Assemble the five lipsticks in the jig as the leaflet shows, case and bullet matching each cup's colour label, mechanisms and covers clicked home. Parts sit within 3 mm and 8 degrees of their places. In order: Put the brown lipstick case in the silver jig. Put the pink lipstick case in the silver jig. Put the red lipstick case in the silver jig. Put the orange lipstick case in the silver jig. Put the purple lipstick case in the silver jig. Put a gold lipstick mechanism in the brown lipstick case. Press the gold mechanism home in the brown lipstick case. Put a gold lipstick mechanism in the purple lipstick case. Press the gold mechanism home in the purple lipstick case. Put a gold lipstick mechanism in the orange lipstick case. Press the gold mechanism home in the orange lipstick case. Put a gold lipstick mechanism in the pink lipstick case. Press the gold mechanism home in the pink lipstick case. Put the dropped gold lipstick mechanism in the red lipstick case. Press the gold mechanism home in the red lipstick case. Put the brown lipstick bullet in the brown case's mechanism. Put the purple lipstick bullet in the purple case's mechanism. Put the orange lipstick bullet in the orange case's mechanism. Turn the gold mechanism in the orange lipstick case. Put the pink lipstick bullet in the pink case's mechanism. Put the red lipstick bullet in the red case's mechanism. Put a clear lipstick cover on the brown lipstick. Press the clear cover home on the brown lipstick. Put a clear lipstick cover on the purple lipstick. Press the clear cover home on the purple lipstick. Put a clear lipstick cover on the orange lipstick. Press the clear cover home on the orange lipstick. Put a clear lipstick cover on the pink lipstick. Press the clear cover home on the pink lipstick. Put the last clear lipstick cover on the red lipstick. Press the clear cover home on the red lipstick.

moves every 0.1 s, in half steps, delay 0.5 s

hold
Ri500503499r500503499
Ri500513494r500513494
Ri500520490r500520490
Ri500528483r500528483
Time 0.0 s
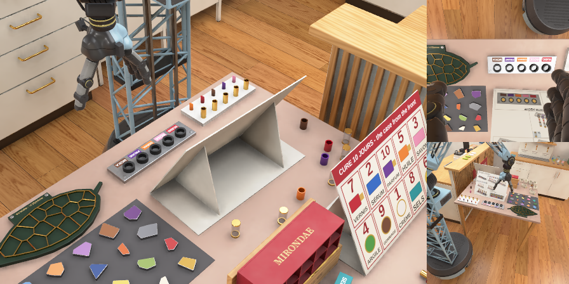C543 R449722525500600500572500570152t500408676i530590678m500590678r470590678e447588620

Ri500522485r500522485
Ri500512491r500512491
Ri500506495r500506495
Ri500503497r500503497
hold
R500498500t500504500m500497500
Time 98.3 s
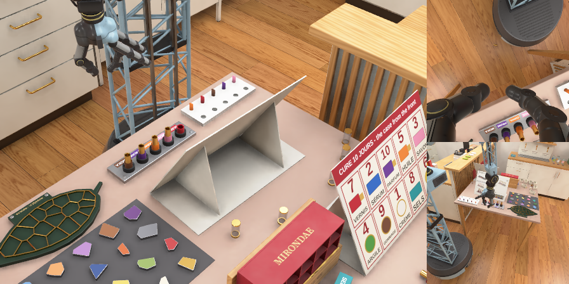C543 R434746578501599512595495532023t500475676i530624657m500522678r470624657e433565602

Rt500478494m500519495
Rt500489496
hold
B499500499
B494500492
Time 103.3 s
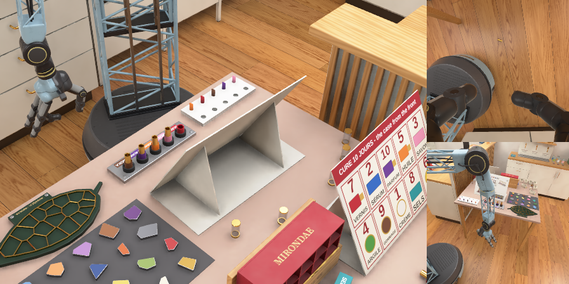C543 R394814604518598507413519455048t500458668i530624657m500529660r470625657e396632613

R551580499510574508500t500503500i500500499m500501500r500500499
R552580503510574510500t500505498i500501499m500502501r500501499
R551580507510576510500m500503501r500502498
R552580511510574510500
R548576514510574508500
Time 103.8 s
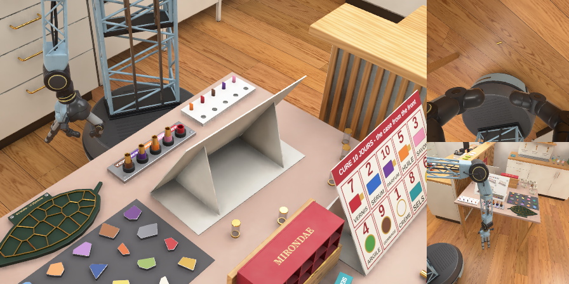C543 R407835601517598508404515522034t500469658i530624657m500526660r470625657e414653606

R547572516508568508500
R536556515506554509500
R525540511504538507500
R511520504501520504500e518520506
hold
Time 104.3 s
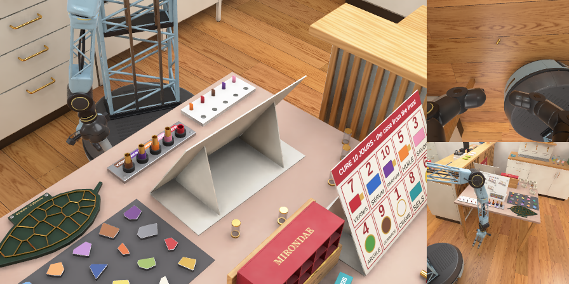C543 R420856602515599508438503579031t500471658i530625657m500526660r470625657e432674605

hold
hold
hold
R500502500
R500508500e498510500
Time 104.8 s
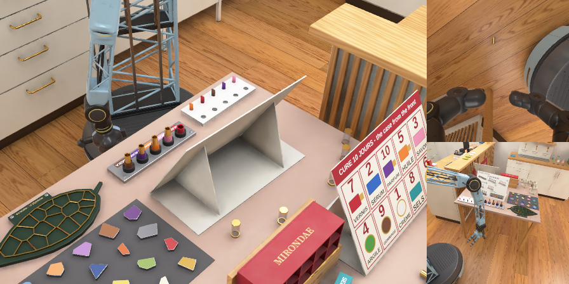C543 R428869605512599508477495597031t500471658i530625657m500526660r470624657e442687608

R500516500e498516500
R500524500e498524498
R500530500e500530498
R500536500e500536498
R500540500e500542500
R500548500e500550502
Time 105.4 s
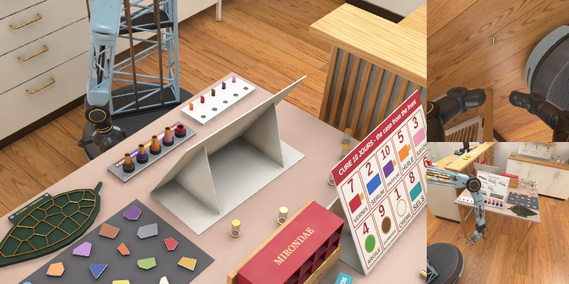C543 R428870605512599507477496597031t500471658i530625657m500526660r470624657e442687608

R500554500e503556503
R500554500e501556504
R500544500e498544500
R500542500e498542500
R500542500e500544500
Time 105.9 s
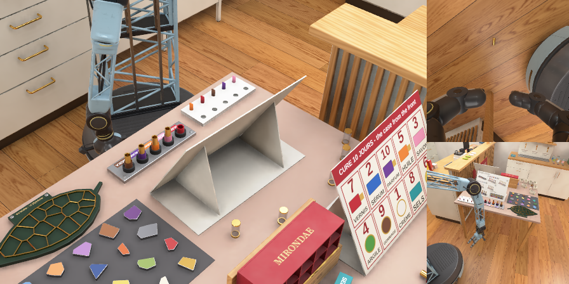C543 R428878605512599507477496597031t500471658i530625657m500526660r470624657e441696608

R500540500e500542500
R500538502e498538498
R500540502e498540498
R500544500e500546500
R500544498e500544500
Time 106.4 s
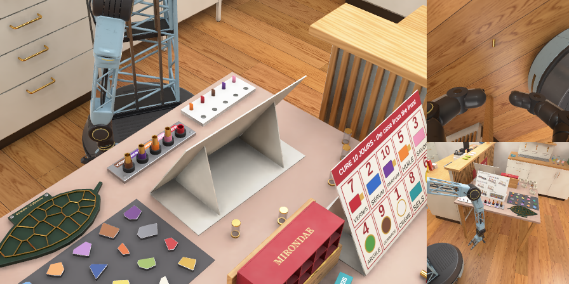C543 R428891605512599507477496597031t500471658i530625657m500526660r470624657e442708609

R500544500e500546500
R500544500e500544500
R500542500e500542500
R500540500e500542500
R500540500e500542500
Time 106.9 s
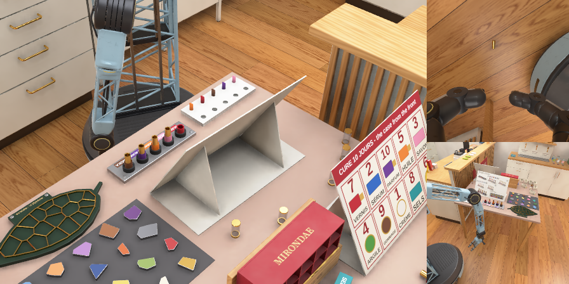C543 R428901605512599507477496597031t500471658i530625657m500526660r470624657e442719609

R500542500e500542500
R500542500e498542500
R500538500e498538498
R500542500e500542500
R500544500e500544500
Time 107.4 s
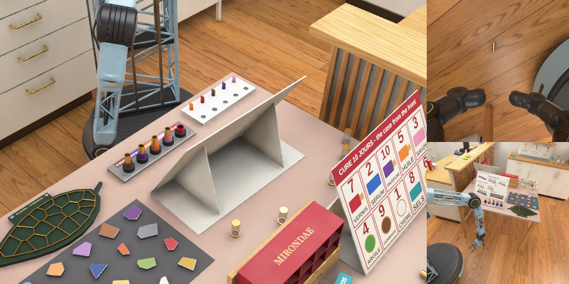C543 R428912605512599507477496597031t500471658i530625657m500526660r470624657e442730609

R500544500e500544500
R500544500e500544500
R500544502e500544500
R500544500e500546500
R500542500e498542500
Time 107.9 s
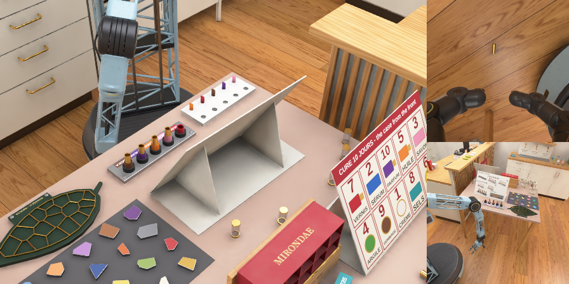C543 R428923605512599507477496597031t500471658i530625657m500526660r470624657e442741609

R500540500e498540500
R500538500e498538500
R500538500e500538500
R500536500e500538498
R500542500e500542500
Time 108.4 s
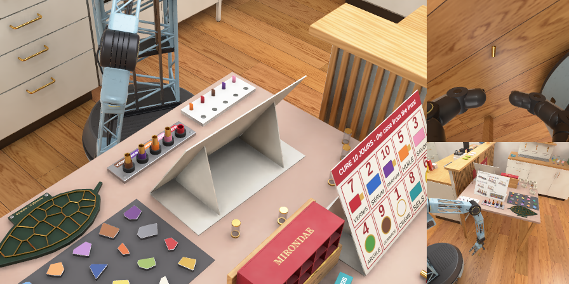C543 R428934605512599507477496597031t500471658i530625657m500526660r470624657e442752609

R500542500e500544500
R500542500e500542500
R500540500e500540498
R500546500e500546500
R500546500e500546500
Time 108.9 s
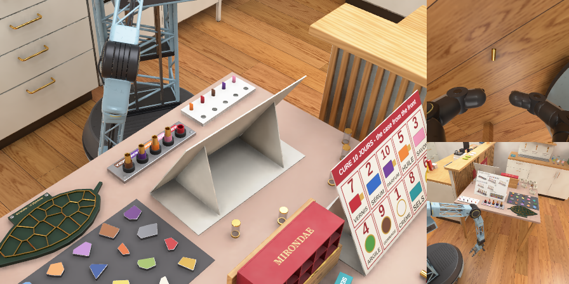C543 R428944605512599508477495597031t500471658i530625657m500526660r470624657e442762609

R500544500e500544500
R500540500e498542498
R500538500e498538498
R500532500e497534497
R500526500e499528496
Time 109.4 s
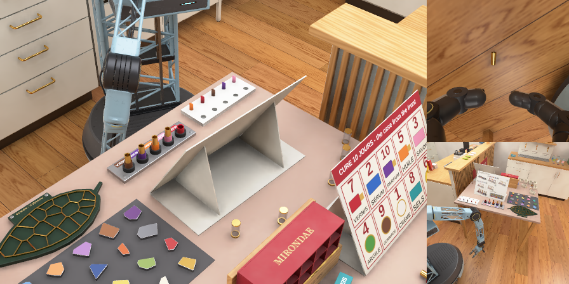C543 R428956605512599507477496597031t500471658i530625657m500526660r470624657e442773609

R500520498e500520498
R500512500e500514500
hold
hold
R500502500
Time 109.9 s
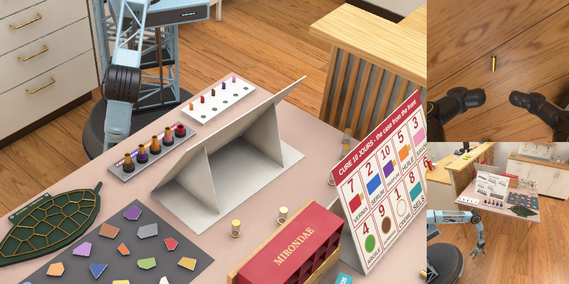C543 R428966605512599507477496597031t500471658i530625657m500526660r470624657e441784608

hold
hold
R500502500
R500510500e500512500
R500526500e500526500
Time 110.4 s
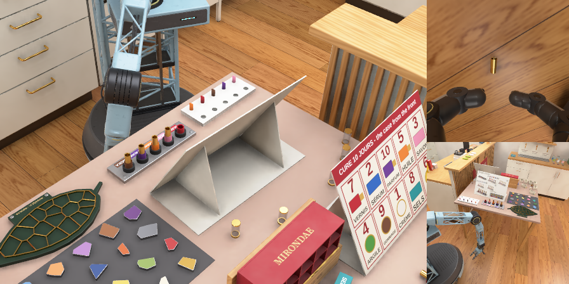C543 R428968605512599507477496597031t500471658i530625657m500526660r470624657e441786608

R500542500e500544500
R500554500e500554502
R500556500e501558504
R500550500e500550502
R500542498e498544500
R500538500e498538498
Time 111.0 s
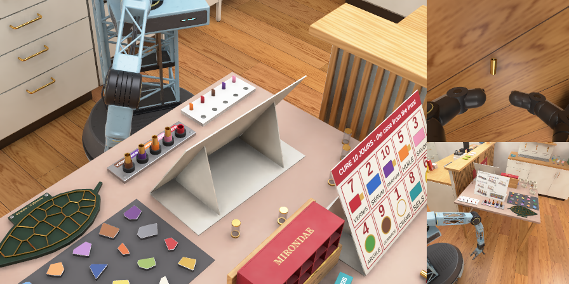C543 R428971605512599507477496597031t500471658i530625657m500526660r470624657e442789608

R500526500e497526495
Re497512495
hold
hold
hold
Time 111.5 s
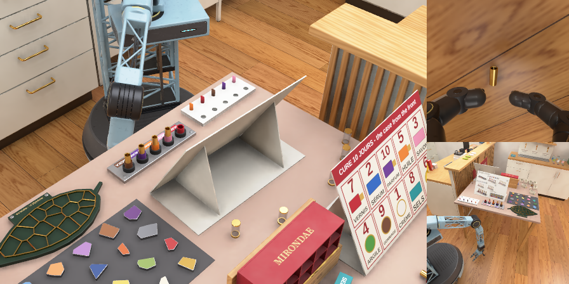C543 R428984605512599508477495597031t500471658i530625657m500526660r470624657e442802609

hold
hold
hold
Re497500495
R500498500e494498491
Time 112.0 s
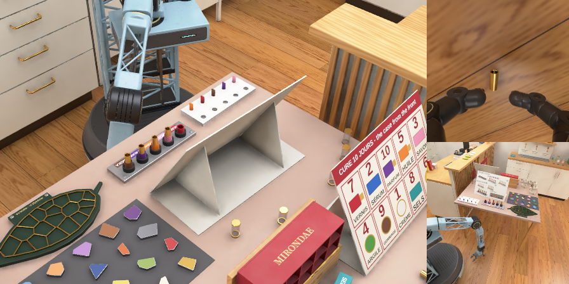C543 R428987605512599507477496597031t500471658i530625657m500526660r470624657e441805608

Re492498490
Re494496489
Re494500489
Re494500489
R500500500e496500491
Re498502492
Re501502494
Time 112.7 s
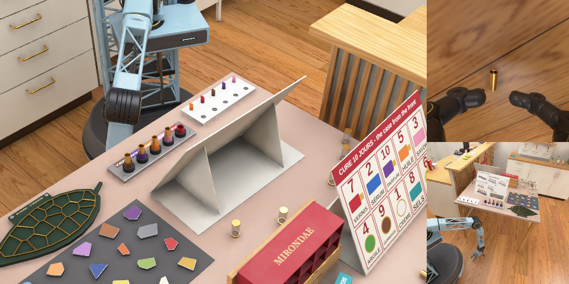C543 R428987605512599507477496597031t500471658i530625657m500526660r470624657e440804607

Re501502496
R500502502
hold
hold
hold
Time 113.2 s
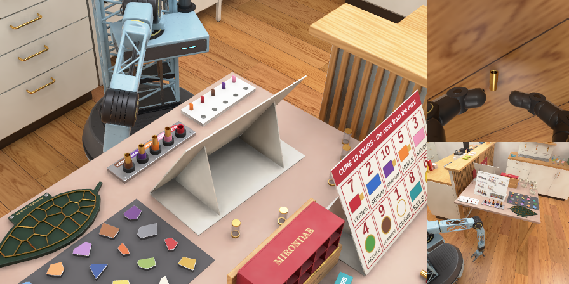C543 R428987605512599507477496597031t500471658i530625657m500526660r470624657e438804604

hold
R501512496502502489500
R503522493504502481500
R501526496505502478500
R503522497506502480500
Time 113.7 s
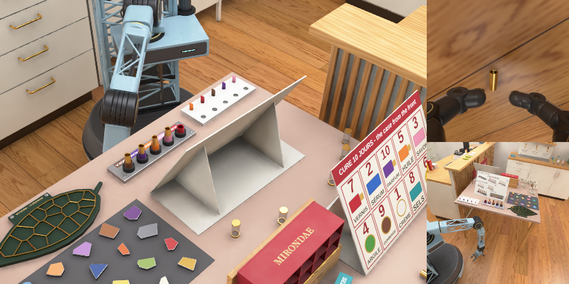C543 R428987605512599507477496597031t500471658i530625657m500526660r470624657e438804604

R500514498503502487500
R500506498501500494500
hold
hold
R500514502t500502500m500498500
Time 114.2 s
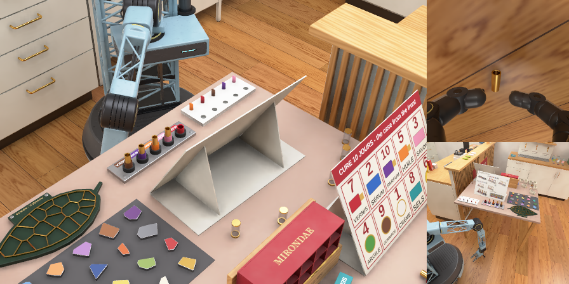C543 R429991604524597510478495597031t500471658i530625657m500526660r470624657e437810605

R500530500t500501499m500498499
R500540502t500503499i500495504m500495498r500495504
R500538498t500499500i500501500m500499500r500501500
R500530500t500501500i500499500m500498500r500500501
R500518500t500500501i500503498m500502501r500503498
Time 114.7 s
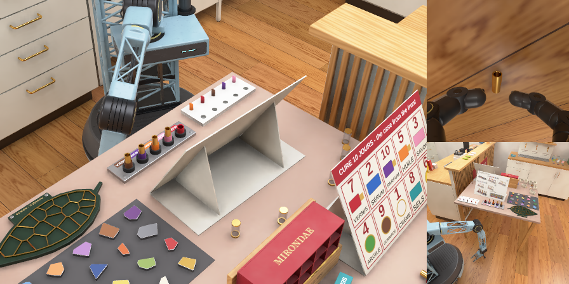C543 R429993604528595511477495597031t500471658i530625657m500526660r470624657e435813606

R500508500t500501501m500501501
Rt500501500
hold
hold
R498502500
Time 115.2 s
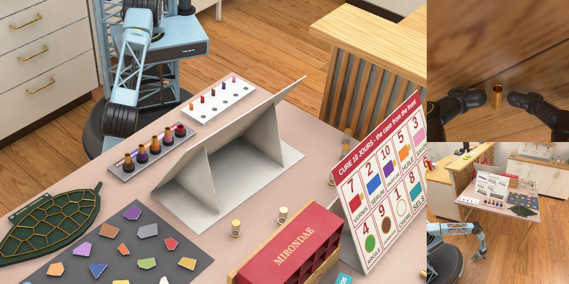C543 R429999604528595511477495597027t500473657i530623658m500523659r470624657e435822609

R500508500
R500500500
Rt500500501i500498501
Ri500501499
Ri500503497
Ri500503497
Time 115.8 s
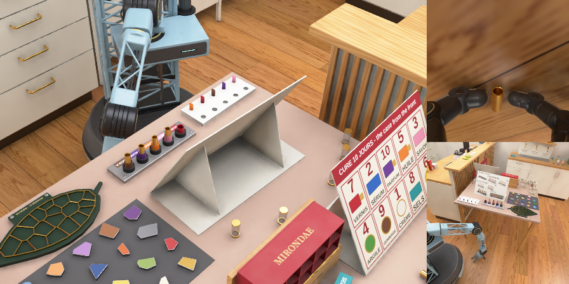C543 R429999604528595511477495597027t500474657i530624658m500524660r470625657e435823609

Ri500504496
hold
R498504500i500502498
R498508500498498500500i500504496
R500500500500500500500i500503497
Rt500499501
Rt500499501i500503497
Ri500499501
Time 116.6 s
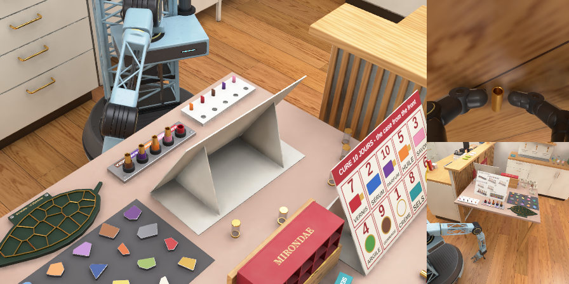C543 R429999604528595511477495597027t500474658i530622659m500524660r470625657e435823609

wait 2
Rt500501501i500504496m500499500
Rt500504500i500503497m500495500
Rt500505500
Rm500495500
Rt500503500m500495500
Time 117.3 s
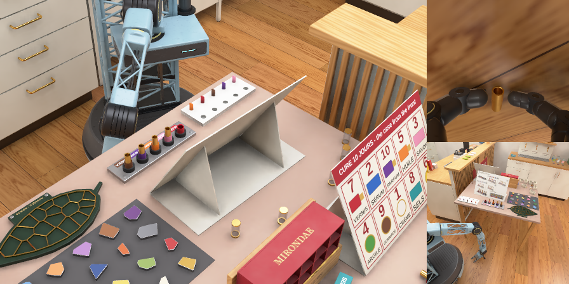C543 R429999604528595511477495597027t500474658i530622660m500524660r470625657e435823609

Rt500503500m500495500
Rt500503500m500495500
Rt500504500m500495500
Rt500500499m500498499
Rt500501498i500500499m500496497r500498502
Rt500502498i500495504m500494496r500493506
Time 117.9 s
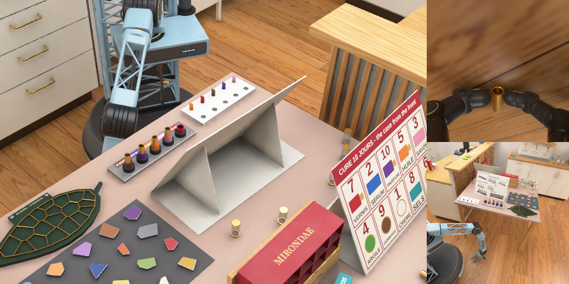C543 R429999604528595511477495597016t500478658i530622659m500517660r470625657e435823609

Ri500492506m500495497r500492507
Rt500504499i500491507m500495498r500492507
Ri500491507r500492506
Ri500491507r500492506
R502502498m500494498r500493505
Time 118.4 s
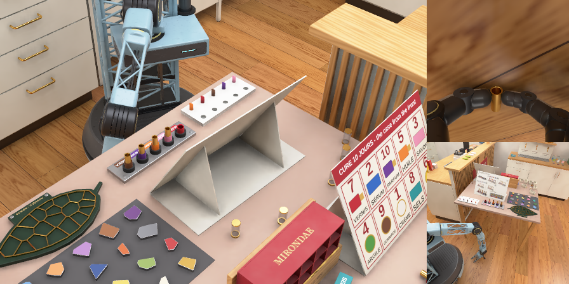C543 R429999604528595511477495597012t500479657i530621660m500514660r470624658e435823609

R501496496i500492506r500494504
R503488495r500497502
R503478497
R502470500i500495503r500498501
R498456500
